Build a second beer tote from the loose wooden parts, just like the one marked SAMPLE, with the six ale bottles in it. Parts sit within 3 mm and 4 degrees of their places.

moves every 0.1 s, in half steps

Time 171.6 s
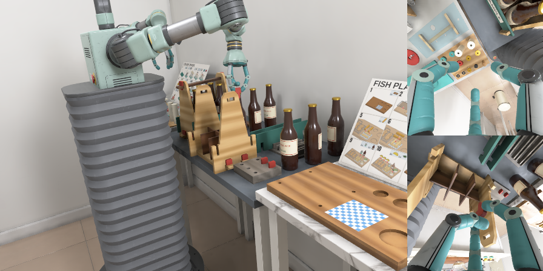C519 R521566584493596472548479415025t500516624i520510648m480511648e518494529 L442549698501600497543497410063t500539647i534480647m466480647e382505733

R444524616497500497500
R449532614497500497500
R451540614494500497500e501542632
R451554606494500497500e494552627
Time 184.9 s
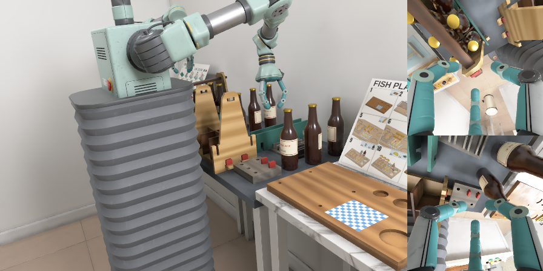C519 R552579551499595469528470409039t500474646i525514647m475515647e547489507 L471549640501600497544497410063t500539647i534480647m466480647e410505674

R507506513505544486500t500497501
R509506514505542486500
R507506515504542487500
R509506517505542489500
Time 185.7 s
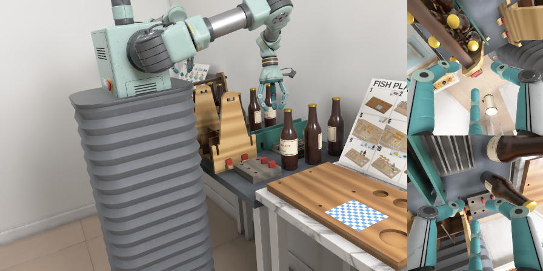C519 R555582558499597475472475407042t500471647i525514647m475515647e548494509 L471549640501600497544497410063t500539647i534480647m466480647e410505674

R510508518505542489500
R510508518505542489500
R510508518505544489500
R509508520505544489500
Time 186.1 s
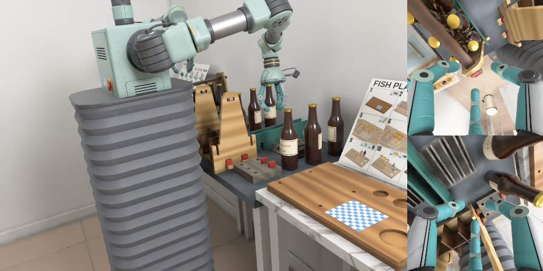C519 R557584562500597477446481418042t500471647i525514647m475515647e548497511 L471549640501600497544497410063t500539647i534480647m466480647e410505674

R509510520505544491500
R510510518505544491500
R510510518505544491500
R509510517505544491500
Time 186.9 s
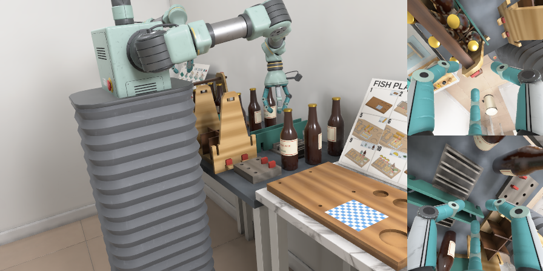C519 R561589569499599484409493459042t500471647i525514647m475515647e548503515 L471549640501600497544497410063t500539647i534480647m466480647e410505674

R507514515504544493500
R509514517504544493500
R509514514506544494500
R507514513506544494500
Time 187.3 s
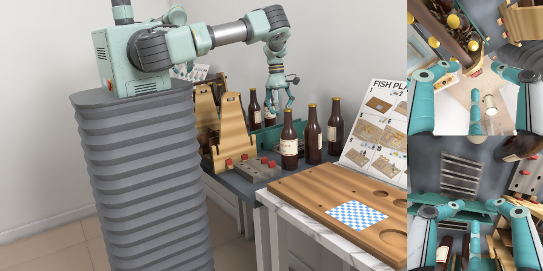C519 R563592573499599486401497486042t500471647i525514647m475515647e548507517 L471549640501600497544497410063t500539647i534480647m466480647e410505674

R506514511506544494500
R505516513506544494500
R506516514506544494500
R506516514506544494500
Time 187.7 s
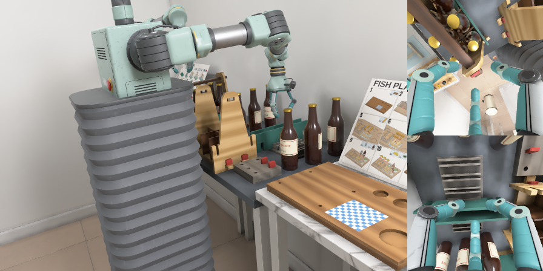C519 R565595576499599490401501514042t500471647i525514647m475515647e548511518 L471549640501600497544497410063t500539647i534480647m466480647e410505674

R506516511504544496500
R506516511504544496500
R506516511504544496500
R506516511506544497500
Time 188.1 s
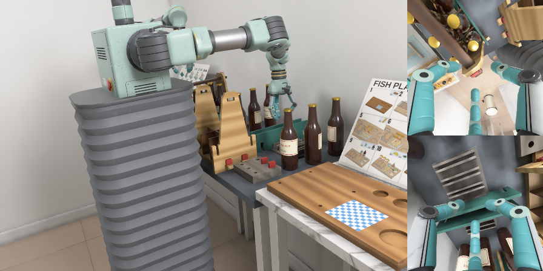C519 R566599579500600492409503541042t500471647i525514647m475515647e547514520 L471549640501600497544497410063t500539647i534480647m466480647e410505674

R506514511506544497500
R503516511506544497500
R503516511506544497500
R505514513506544497500
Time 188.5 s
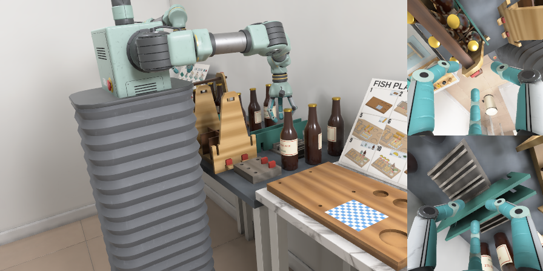C519 R567602582500600496424502565042t500471647i525514647m475515647e547518521 L471549640501600497544497410063t500539647i534480647m466480647e410505674

R505514513506544497500
R505514513504544498500
R504514510504542498500
R503510508504536498500
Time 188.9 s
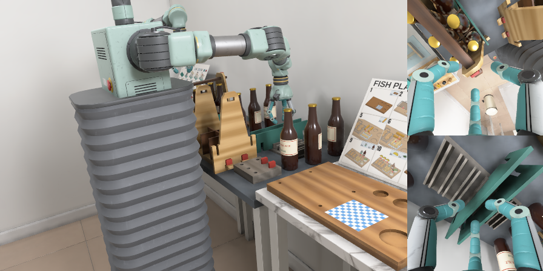C519 R568605585500600498445501584042t500471647i525514647m475515647e546522523 L471549640501600497544497410063t500539647i534480647m466480647e410505674

R502506504504526498500
R500502503503516500500
R499500499
hold
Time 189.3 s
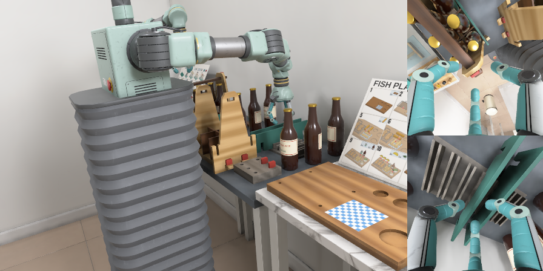C519 R569606586500600500456500590042t500471647i525514647m475515647e545523523 L471549640501600497544497410063t500539647i534480647m466480647e410505674

hold
hold
hold
R497496494
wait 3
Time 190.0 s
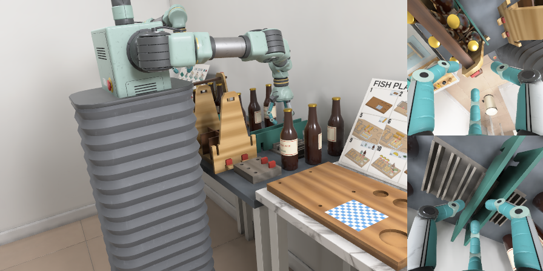C519 R569606586500600500456500590042t500471647i525514647m475515647e546523523 L471549640501600497544497410063t500539647i534480647m466480647e410505674

R497518497
R497536500
R497546497
R500538497
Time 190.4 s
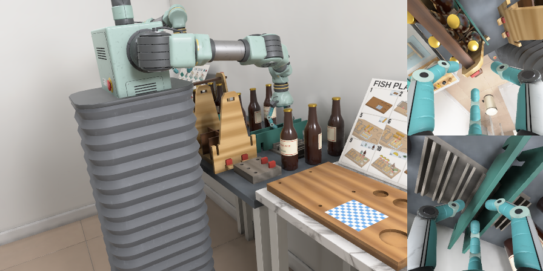C519 R569612586500600500456500590042t500471647i525514647m475515647e545527524 L471549640501600497544497410063t500539647i534480647m466480647e410505674

R500522494
hold
hold
hold
R498498496t500505502i496497501m505497501
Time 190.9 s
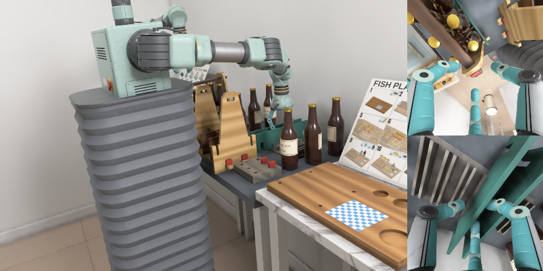C519 R569614586500600500456500590042t500471647i525514647m475515647e544529524 L471549640501600497544497410063t500539647i534480647m466480647e410505674

Rt500507501
Rt500508500i495497500m505497500
Rt500510498i494497499m506496499
Rt500510498
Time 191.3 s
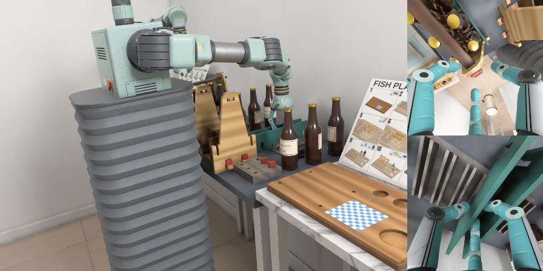C519 R569615586500600500456500590025t500482647i519511647m481511647e544529524 L471549640501600497544497410063t500539647i534480647m466480647e410505674

Rt500510498
Rt500510498
Rt500510497
Rt500510497i499499500
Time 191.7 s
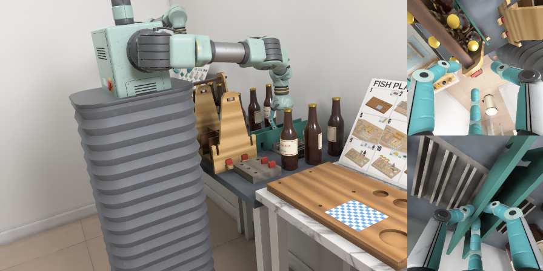C519 R569615586500600500456500590017t500490646i517511647m483511647e544529524 L471549640501600497544497410063t500539647i534480647m466480647e410505674

Rt500510497i499497500m501498499
Rt500511496i498495499m501495498
Ri498492498m502492497
Ri497490498m502490497
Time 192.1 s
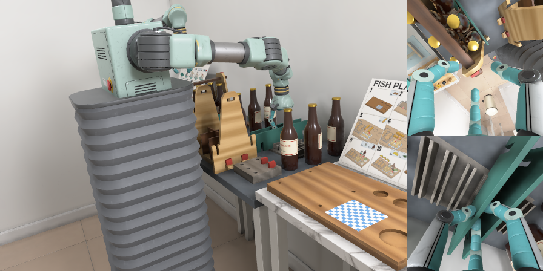C519 R569615586500600500456500590016t500493646i517512647m483512647e544529524 L471549640501600497544497410063t500539647i534480647m466480647e410505674

R497492497i496489497m504489497
R497470497
R497444497500498500500
R494416494501494499500
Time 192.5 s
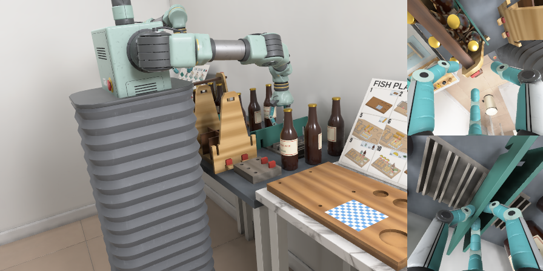C519 R569609586500600500455500589016t500492647i517511647m483511647e545526524 L471549640501600497544497410063t500539647i534480647m466480647e410505674

R486400492500488500500
R469392495500476500500
R450392500500466500500
R432400510500458500500
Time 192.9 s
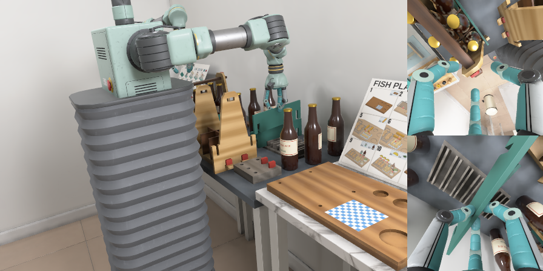C519 R563590586501600500442500581016t500492647i517511647m483511647e547513519 L471549640501600497544497410063t500539647i534480647m466480647e410505674

R420408517500456500500
R410416522499456501500
R406420520499456501500
R404422516499454501500
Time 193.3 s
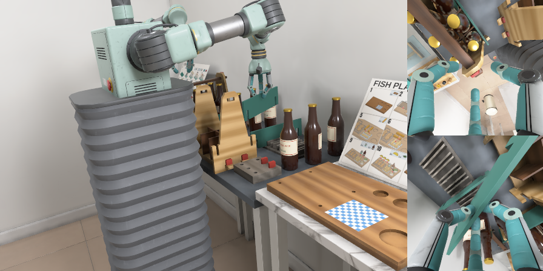C519 R549577590500600500424500565016t500492647i517511647m483511647e545501521 L471549640501600497545497411063t500539647i534480647m466480647e410505674

R403420512500454500500
R401420505500456500500
R401420499500456500500
R401422491500456503500
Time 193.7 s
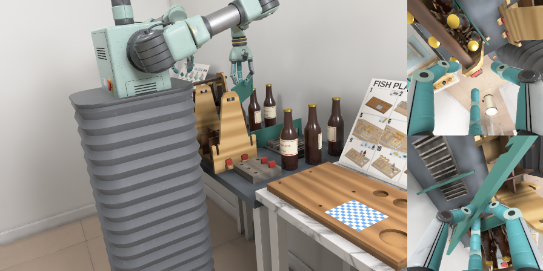C519 R529561592501600500407501537016t500492647i517511647m483511647e542490523 L471549640501600497544497410063t500539647i534480647m466480647e410505674

R401422482500454503500
R403424471499454501500
R404426461500454500500
R406430451500456500500
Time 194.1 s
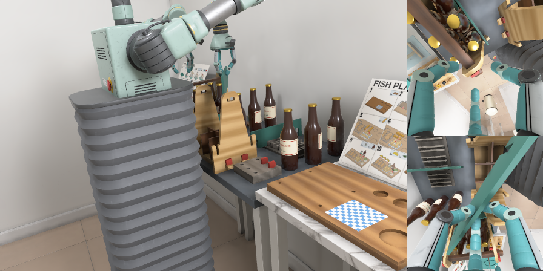C519 R511548587500600500400500509016t500492647i517511647m483511647e538479523 L471549640501600497544497410063t500539647i534480647m466480647e410505674

R407434444500456500500
R410442435499456501500
R414456431499456501500
R425494431499456501500
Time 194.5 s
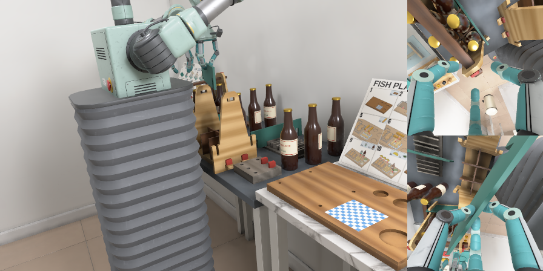C519 R495539576501600500402501481016t500492647i517511647m483511647e535471519 L471549640501600497544497410063t500539647i534480647m466480647e410505674

R439536433499456501500
R458578446499460501500e517538511
R474604461500468503500
R482620472501480501500
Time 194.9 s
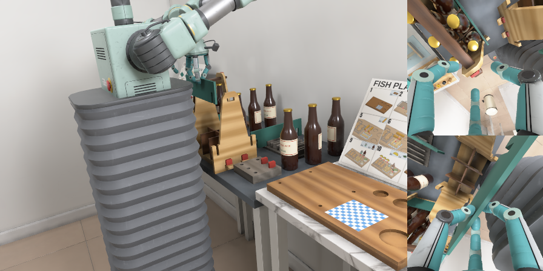C519 R488553567500600500409500458016t500492647i517511647m483511647e537476521 L471549640501600497544497410063t500539647i534480647m466480647e410505674

R485626478
R484626479500498500500
R484622482
R487608485
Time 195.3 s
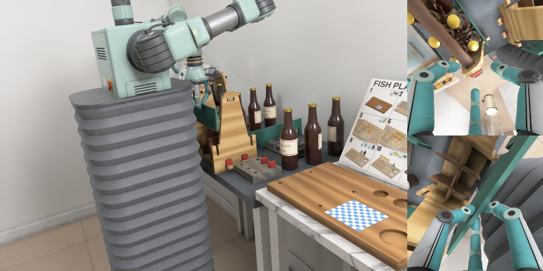C519 R485577564500600500410500456016t500492647i517511647m483511647e540492528 L471549640501600497544497410063t500539647i534480647m466480647e410505674

R491588489
R497552492
R498522496
hold
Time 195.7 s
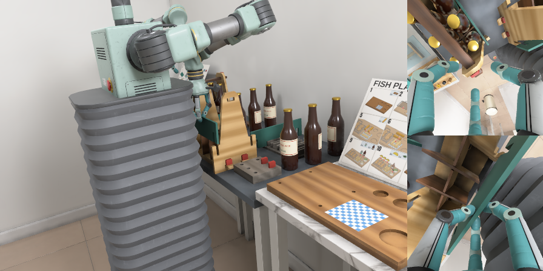C519 R485586564500600500410500457016t500492647i517511647m483511647e541501531 L471549640501600497544497410063t500539647i534480647m466480647e410505674

hold
hold
R499506499501500496500
R497516500503500494500
R499534499
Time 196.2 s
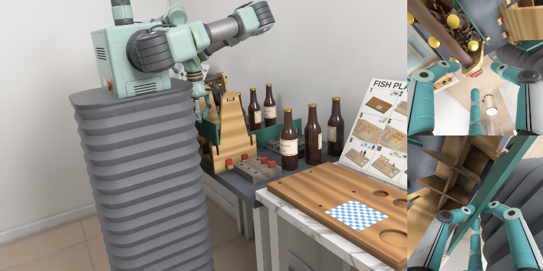C519 R485588564502600501410502457016t500492647i517511647m483511647e540502532 L471549640501600497544497410063t500539647i534480647m466480647e410505674

R501546499500500497500
R501560499e499540513
R501566499
R500570497
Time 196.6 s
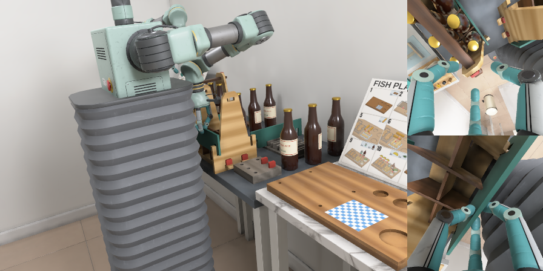C519 R485598564503600500410503457016t500492647i517511647m483511647e539509535 L471549640501600497545497410063t500539647i534480647m466480647e410505674

R500566497
R498552496
R498534496
R498516496
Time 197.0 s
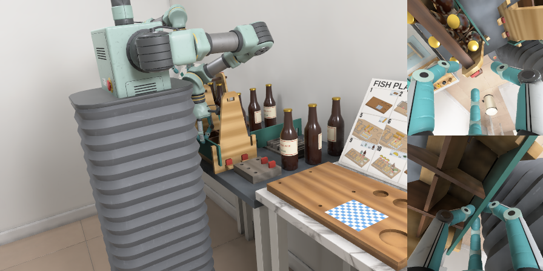C519 R485609564503600500410503456016t500492647i517511647m483511647e539518536 L471549640501600497544497410063t500539647i534480647m466480647e410505674

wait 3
Rt500505498i500499500m500499500
Rt500501500i500500501m501500500
Rt500498500i501501500m499501500
Rt500497500i503500500m497500500
R496492496t500496499i504501499m496501499
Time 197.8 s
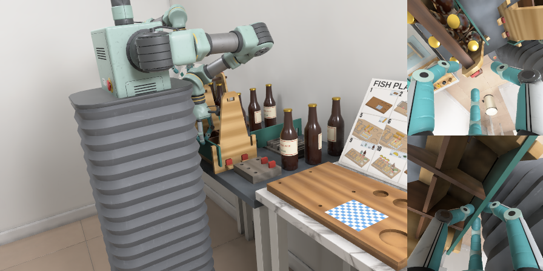C519 R485609564503600500410503457019t500489647i517512648m482512647e539518536 L471549640501600497545497410063t500539647i534480647m466480647e410505674

R496482496t500488499i508503499m492503499
R501456499500494500500t500482499i511505499m489506499
R513436504500484500500t500485500i507503499m492504500
R534438513500472500500t500492500i502500500m498501500
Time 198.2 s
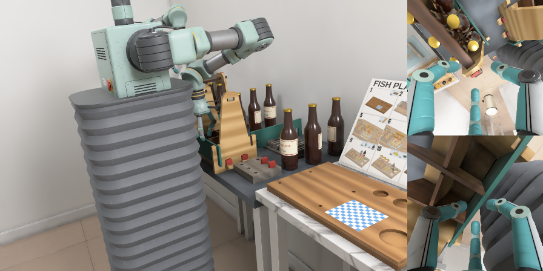C519 R486603564503600500412503453044t500473646i527516647m473516646e539513535 L471549640501600497544497410063t500539647i534480647m466480647e410505674

R553456520500462500500i498499500m502498500e511436471
R570476525499458501500e512446467
R578488528499454501500
R581496531499454501500
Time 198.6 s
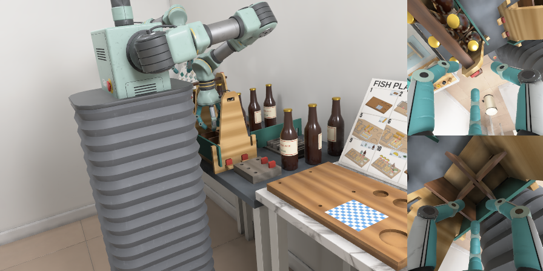C519 R497598569502600500426502433042t500471646i525515647m475515646e541503530 L471549640501600497544497410063t500539647i534480647m466480647e410505674

R583502529500454500500
R583504529500454500500
R584506531500454500500
R583506532500454500500
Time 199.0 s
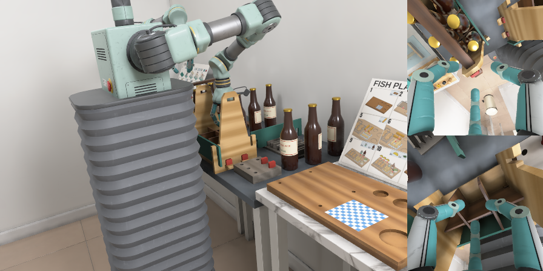C519 R513599575502600500449501414042t500471646i525515647m475515646e543500526 L471549640501600497544497410063t500539647i534480647m466480647e410505674

R583508529500454500500
R583508529500454500500
R584508531500454500500
R584508531500452500500
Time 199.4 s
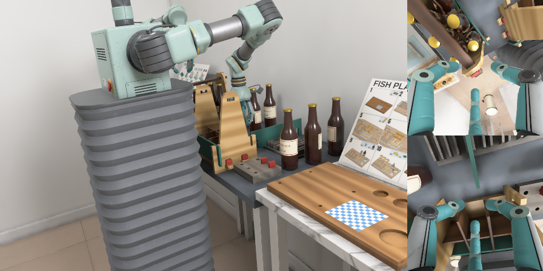C519 R528600581501600500475500403042t500471646i525515647m475515646e544502525 L471549640501600497544497410063t500539647i534480647m466480647e410505674

R583508529500452500500
R581508531500452500500
R581508531501454499500
R580510529501454499500
